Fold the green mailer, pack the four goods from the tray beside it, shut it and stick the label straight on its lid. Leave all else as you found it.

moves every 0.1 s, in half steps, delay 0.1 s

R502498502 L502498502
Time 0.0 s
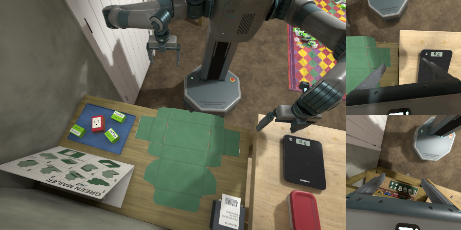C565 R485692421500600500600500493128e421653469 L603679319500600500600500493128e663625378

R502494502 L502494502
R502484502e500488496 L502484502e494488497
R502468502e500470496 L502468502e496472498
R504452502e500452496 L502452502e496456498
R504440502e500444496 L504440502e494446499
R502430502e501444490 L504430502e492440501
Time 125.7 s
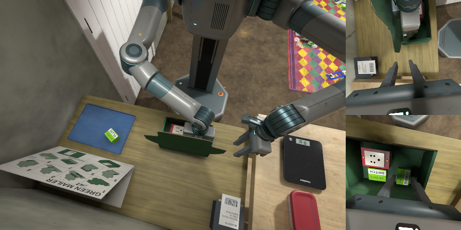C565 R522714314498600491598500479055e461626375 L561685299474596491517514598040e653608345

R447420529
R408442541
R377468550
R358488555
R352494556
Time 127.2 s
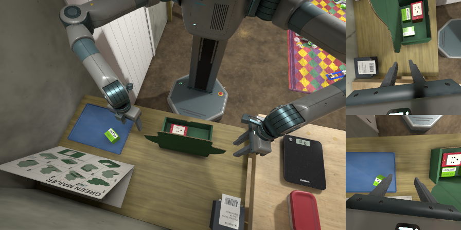C565 R443699333499600495589499455078e405616411 L561685299474596491517514598040e653608345

R372532476506546499500
R385540481504542498500
R423530489502528500500
R462516496
R492502499
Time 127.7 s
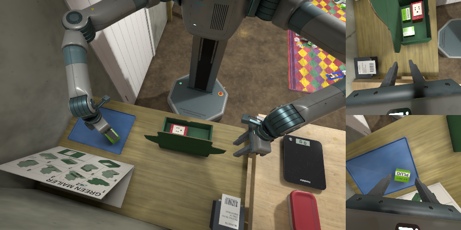C565 R416706328501600500570500428084e404622412 L560685299474596491517514598040e653608345

R500498500500500502500
hold
R502498502
R502502502
R502524502
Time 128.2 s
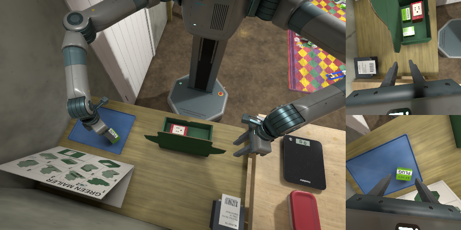C565 R414706328500600500569500427084e404622411 L561685299474596491517514598040e653608345

R504546502e511522487
R504558504
R502554502
R500546502
R500542502
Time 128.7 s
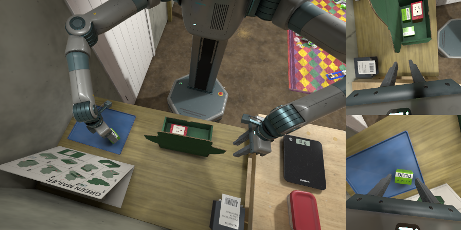C565 R415715328500600500569500427084e405626410 L561685299474596491517514598040e653608345

R502528502
R502512502500500500497
hold
hold
R500498504500500500497
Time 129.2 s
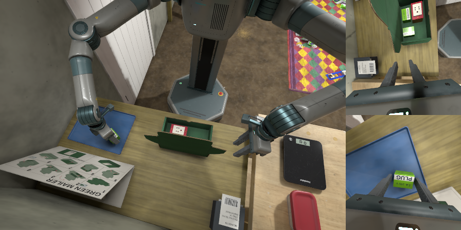C565 R415721328500600500569500427081e406629409 L561685299474596491517514598040e653608345

hold
R500498502498500500497
hold
R500498502500500500497
hold
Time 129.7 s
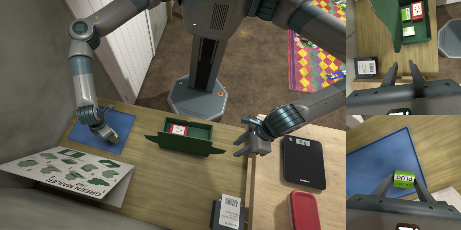C565 R415721328500600500569500427075e406629410 L561685299474596491517514598040e653608345

R502498502500500500497
hold
R500498502500500500497
hold
R500498502500500500497
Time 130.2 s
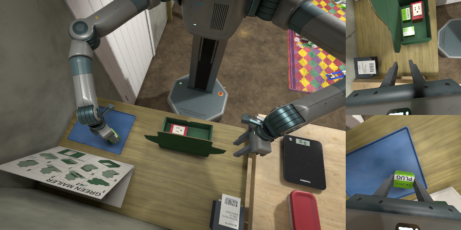C565 R415721328500600500569500427066e406629410 L561685299474596491517514598040e653608345

hold
R502498504500500500497
hold
hold
R500498502500500500497
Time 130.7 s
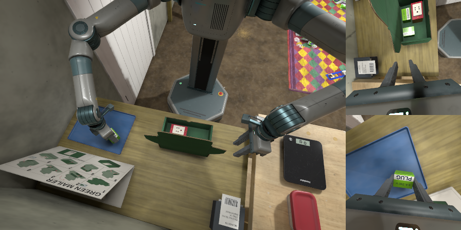C565 R415721328500600500569500427062e406629409 L561685299474596491517514598040e653608345

hold
R500492502
R500470502
R504442502
R515422508498496500500
R533412513498488500500
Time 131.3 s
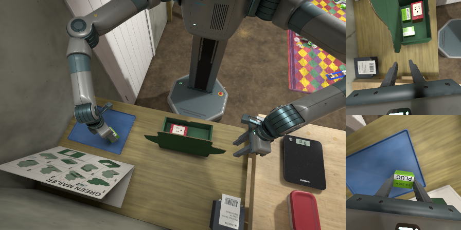C565 R415716328500600500569500427061e406627410 L560685299474596491517514598040e653608345

R558410524500478500500
R584412530500470500500
R609434539502464500500e504458496
R626456544502458500500
R640478550502452500500
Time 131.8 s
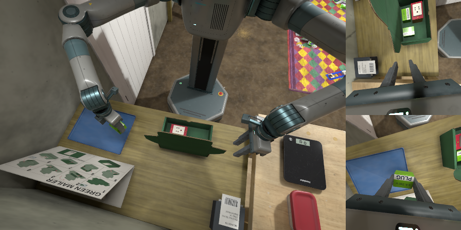C565 R432698333500600500582500442061e403617413 L561685299474596491517514598040e653608345

R644490548500452500500
R643498542500456498500
R640500531500464498500
R633502517502472498500e554496443
R626504504502480498500
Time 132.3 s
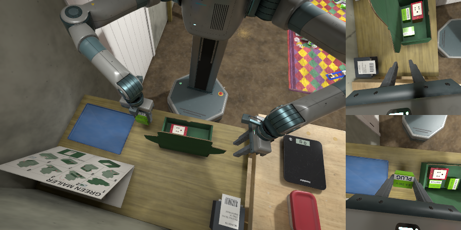C565 R463696342499600499596500472061e408614408 L561685299474596491517514598040e653608345

R619504491
R616504483
R613506479
R611506478
R611506476
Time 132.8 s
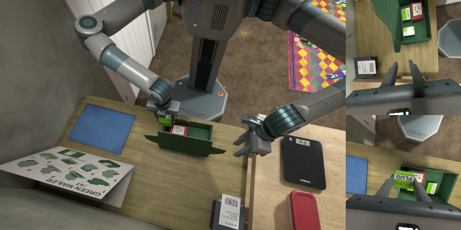C565 R489698338500600501598500478061e423614393 L561685299474596491517514598040e653609345

R611506476
R611506474
R609506476e595508453
R609506476
R603504478
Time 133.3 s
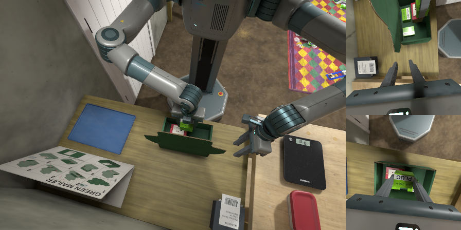C565 R514700332500600501598500478061e443616381 L561685299474596491517514598040e653609345

R572504487
R535500493
hold
hold
hold
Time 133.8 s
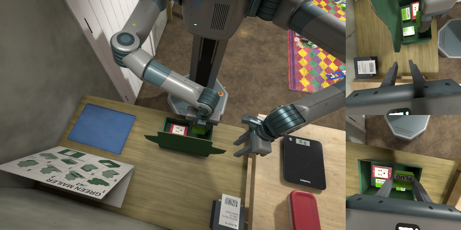C565 R526701329500600500598500478061e456617376 L561685299474596491517514598040e653608345

hold
hold
R498496504
hold
hold
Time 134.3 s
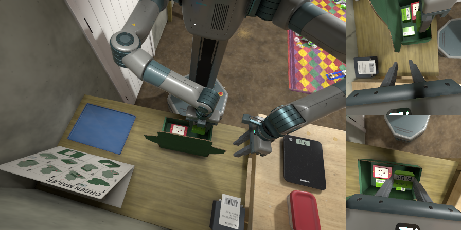C565 R526701329500600500598500478061e456617376 L561685299474596491517514598040e653608345

R498498504
hold
hold
R500524504500498500496
R500548504
R500568504
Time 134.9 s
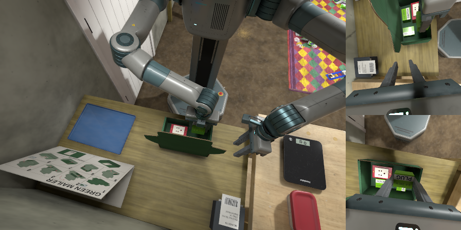C565 R525703329500600500598500479061e456618376 L561685299474596491517514598040e653608345

R498570502498500500505
R498564502
R498558502
R500546502
R500536502
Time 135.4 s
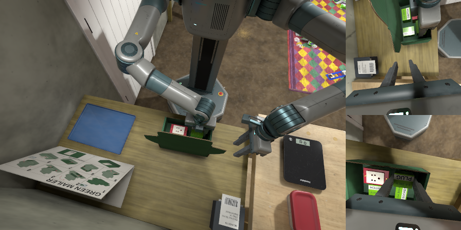C565 R525718329500600500598500479060e457627376 L561685299474596491517514598040e653608345

R500520502
R500508504500500500510
hold
hold
hold
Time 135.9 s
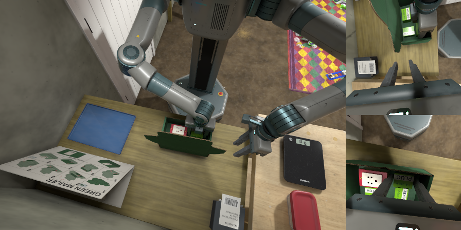C565 R525721329500600500598500479070e457630376 L561685299474596491517514598040e653608345

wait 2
R500494502
R500470502
R498442502
R498422502
R493416505500502500497
R466416515498508500500
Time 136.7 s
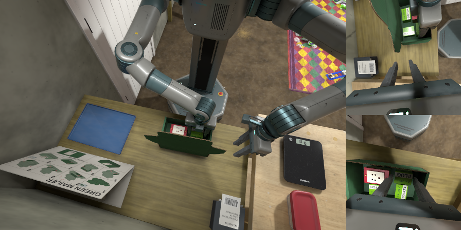C565 R525714329500600500598500479070e456626376 L561685299474596491517514598040e653608345

R431420528496518500496
R390436534492534497496e391450546
R362454535488548497496
R344466535484558496496
R340470535484562496496
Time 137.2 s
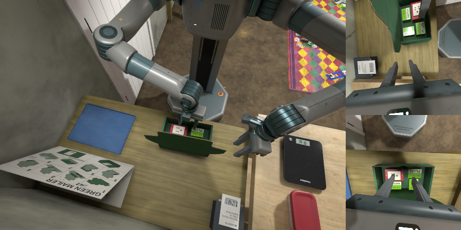C565 R509698334500600495592498462061e438614383 L561685299474596491517514598040e653608345

R346472529486562497496
R353472522488564497496
R369472507492566497496e427486569
R384472491496568496496e451484552
R408472471503568494496
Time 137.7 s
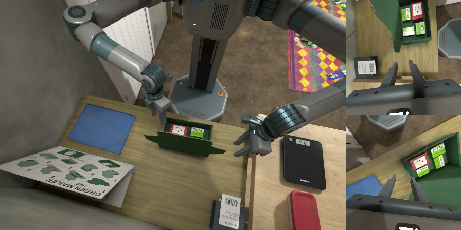C565 R476692339498599484563489423051e412610403 L561685299474596491517514598040e653608345

R426472455507570495496
R446474439513572493496
R459474428515574491495
R470474419517576490500
R475474421515572489500
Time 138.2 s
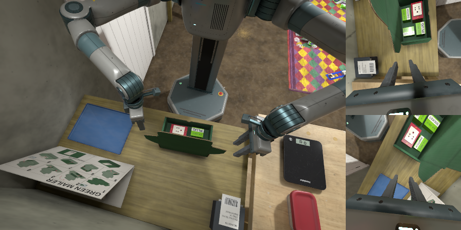C565 R459686329496600493513493401040e413608403 L561685299474596491517514598040e653608345

R485480446511550493500
R492488475
hold
hold
hold
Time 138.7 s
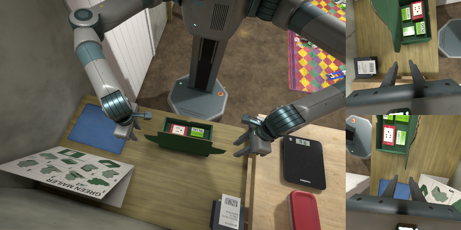C565 R456683318500600501479502402040e421609395 L561685299474596491517514598040e653608345

R514500499500500500497 L484496496505500486500
R529500495500500500495 L469492491510502475496
R541502492 L455488490513502465500
R541502492 L453488491511502465500
R543500494 L450488499509502471500
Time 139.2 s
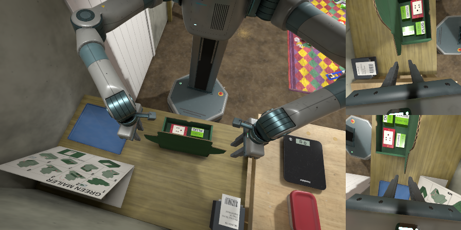C565 R460683317500600501479501402035e424609393 L557685298486599496519507598036e641605340

R545496496500500500495 L449490503506502480496
R545496496 L447494509
R541496496 L449496509500500496500
R528498497 L463498509
R514498499498500500496 L481498506500500500496
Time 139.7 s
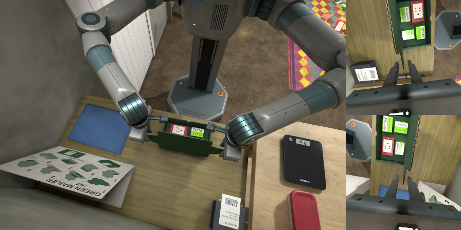C565 R469683315500600501479501402030e429609389 L545683298500600501520499598032e621602335

hold
R502498502498500500496 L500498504500500500496
hold
R500498502500500500496 L500498502498500500496
hold
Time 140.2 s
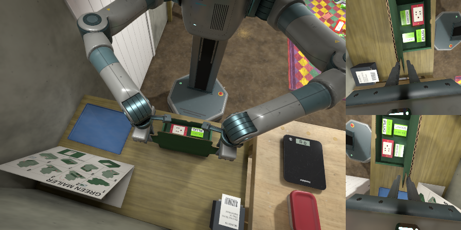C565 R471683314500600501479501402022e430609389 L543683298500600501520499598024e619602335

R500498504500500500496 L500498502500500500496
hold
R500498504500500500496 L500498502500500500496
hold
R500498502500500500497 L500498502500500500497
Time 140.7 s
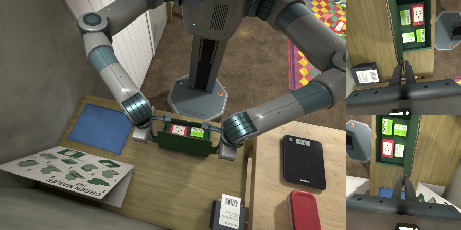C565 R471683314500600501479501402010e430609389 L543683298500600501520499598012e619602335

hold
R500498502500500500497 L500498504500500500497
hold
L500498504500500500497
hold
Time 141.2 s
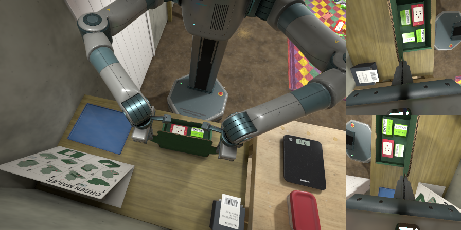C565 R471683314500600501479501402002e430609389 L543683298500600501520499598002e619602335

R500498504500504500500 L500498504500496500500
R503498512496524500505 L501498512496476500505
R506498521494548499500e485490511 L500498520494452501500e506484505
R509500527492564499500 L499498528492436503500e512482505
R513500527490570499500 L499500532492432503500
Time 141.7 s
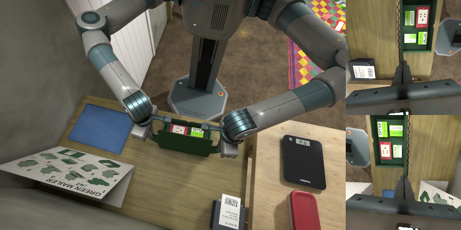C565 R472683316499600499462499408002e429608390 L543683300500600499502501600002e620601335

R515500528490570497500 L497500532491430505500
R518502526488570497500 L495502532491430507500
R518502526486570495500 L491502531491430509500
R520502526486570495500 L491502531489430509500
R522504524485570492500 L489504531489430511500e496490502
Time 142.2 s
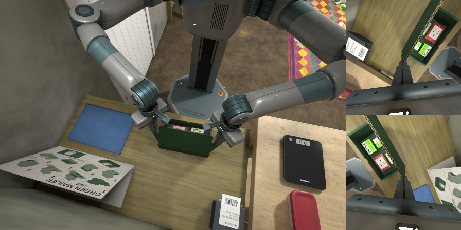C565 R475684322498600490420492441002e424604394 L542684307498600490451507587002e623598336

R522504522485570492500 L487504529489430513500e494490501
R522504518485570491500 L485506527491432515500e492492501
R522504518485570489500 L486506525491432515500
R523506516483568488500 L486508525490432517500
R523508516483566486500e498498502 L486508525490432519500
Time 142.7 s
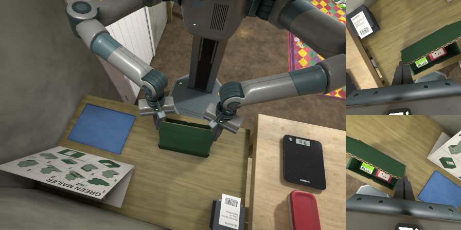C565 R480685326496598480401494491002e422603396 L539685312496598480413506549002e623595337

R522512518481560488500e496504502 L488512525488440519500
R518514520479552488500e496508502 L492516525484448519500
R514522523475538494500 L495522528480464516500
R509526527474524498500 L501528530479478512500
R507532529474512501500 L505534531477488510500
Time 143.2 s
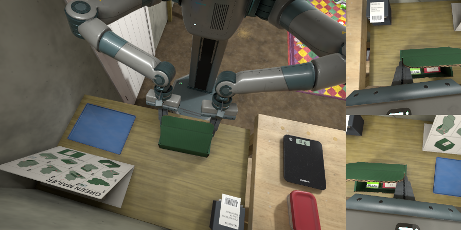C565 R485688329492593464405503530002e420603397 L537688317492593464401496512002e622595337

R505536529476506502500 L507538529477494506500
R503542526478502504500 L507542527477498506500
R502546524478502504505 L508546525478500504505
R502548522478502504500 L508550521478500504500e473556487
R500546518480502504500 L506548519480498504500e471554487
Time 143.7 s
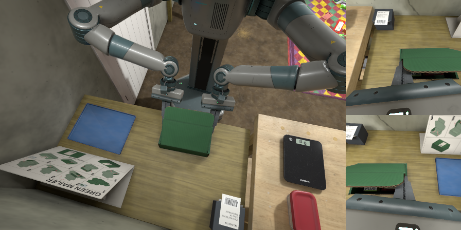C565 R486695334488581443406508532002e418611398 L538695323487581443401492511002e619603334

R501536512488500503500 L505538513e479538492
hold
hold
L504510500506500497500
R498508502508502501500
hold
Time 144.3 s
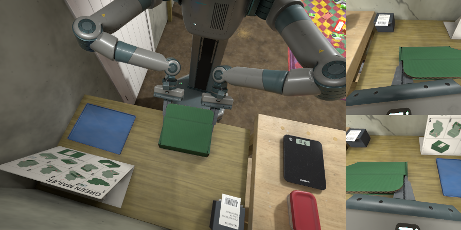C565 R486699336487575435405510530002e418619397 L538699325485575435401490511002e614610333

hold
R493508505509492509500e506486497
R491510507510482517522e502476498
R491510507508484517500e504478496
hold
R498498502504498502500
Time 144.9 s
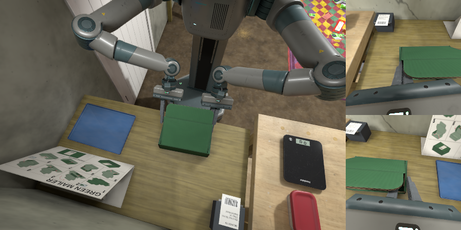C565 R485701337487576436403503524024e418616397 L538699325485575436401491512002e614610333

R502496504504500500500
R508494525514498497500
R513494550526498497500
R516490560533498495500
R513490555531498495497e495462508
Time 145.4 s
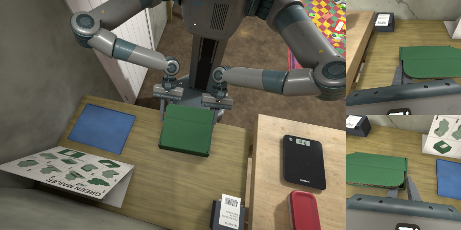C565 R486700341488581442403501522024e418613397 L538699325485575436401491511002e614610333

R490492541527498495500e486466519
R461494526524498496500
R438492514524494496500
R431480503522486498512
R443460486518466502500
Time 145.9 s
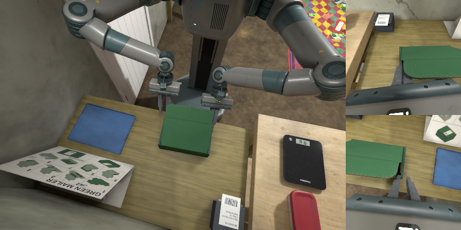C565 R482698349491591460402500520021e413606403 L538699325485575436401491512002e614610333

R463438470512446505523e474448544
R478426460509432507500
R482424456507426509511
R488430457509426507500
R494438457511428507510
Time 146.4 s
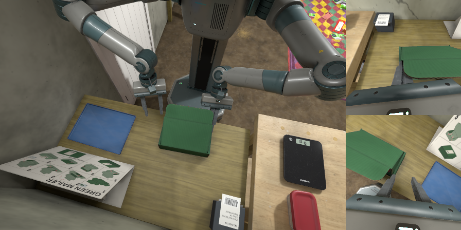C565 R473686343502595469402496481057e407596413 L538699325485575436401491511002e614610333

R504446458518428506500
R512456461522430504509
R522466464526430502500
R527474466528432503508
R533480467530432503500
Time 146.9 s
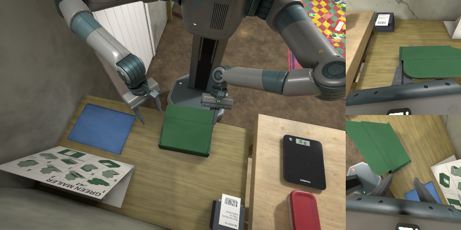C565 R473675334511599487426500432076e412594407 L538699325486575436401491511002e614610333

R535482467532434505506
R539486468534436503500
R547488468534442503500
R571496473534456499500
R595504477532472497500
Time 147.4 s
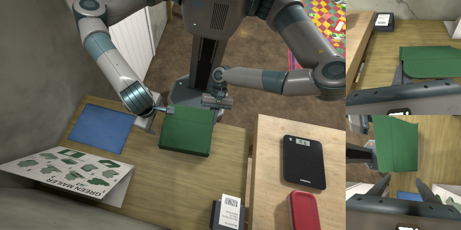C565 R481671326509598518468520408090e434598388 L538699325486575436401491511002e614610333

R610520486531486495500
R609532496529494495503
R593546513522498496500
R574554525516500498500
R547554537
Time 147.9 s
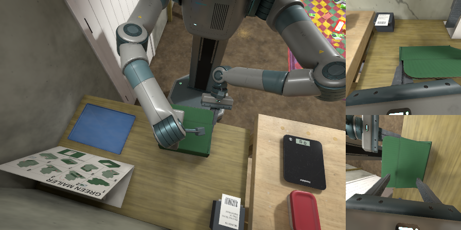C565 R503676323509590542481543412093e466610374 L538699325485575436401491512002e614610333

R526548539504500498500 L502508502
R509530529e484514502
Re496504502
hold
R500500504
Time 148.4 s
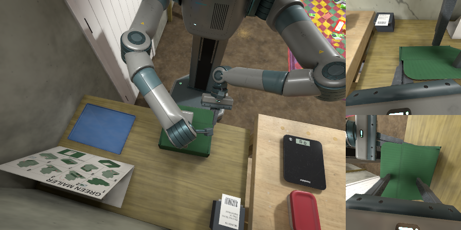C565 R510685329510588546482547414093e466615373 L538699325485575436401491511002e614610333

hold
L504506500504500496500
L506506499503508490500
L506506497502514482522
L506506497502514484500
hold
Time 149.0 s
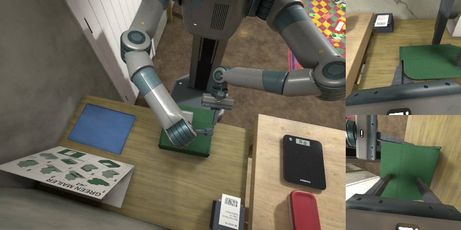C565 R510685329510588546482547414093e465614373 L539700324486575436401495516016e614609333

L502500502502502496500
L501498506504500498500
L503494526515500495500e500480504
L505490551525502492500e506468505
L506488563531502491500e505464507
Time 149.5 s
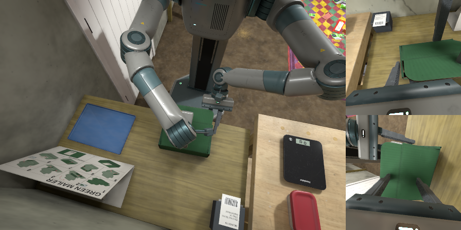C565 R510685329510588546482547414093e465614373 L539701325487578439402499519024e614607333

L509490557529502493497e516472506
L523494534525502494500e533478509
L539496512522500496497e557482514
L559496496522500496500e582484520
R500500504 L566494484524500500496e602488528
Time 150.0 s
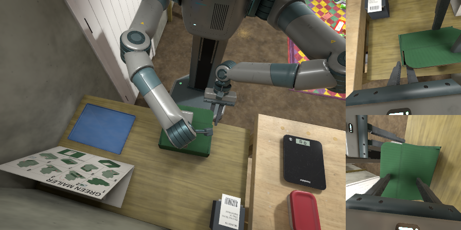C565 R510685329510588546482547414093e465614373 L543699334491590456402500520018e619601335

R499508508498500500500 L546486464526502521500
R501516514496500500500 L516478441526504547496
R500522518 L495470425524504565500
R502524518494498501500 L486468418524504569497e631552561
R500524518494498501500 L476472415524504565500
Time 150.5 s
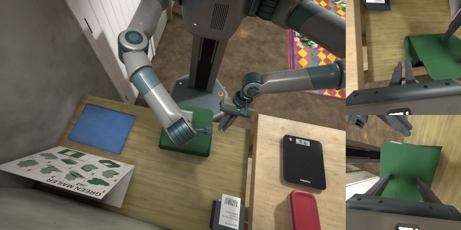C565 R510687330510589545481546413093e463615374 L551696325471593475405476520010e650604345

R498526518490498501500 L460478410525506557497
R498526516488500503500 L445494406526510545500e487576485
R498526516484500502500 L427508407525514533500
R501526514482500504500 L410522415526518523500
R501524514480500504500 L398528428525520516500
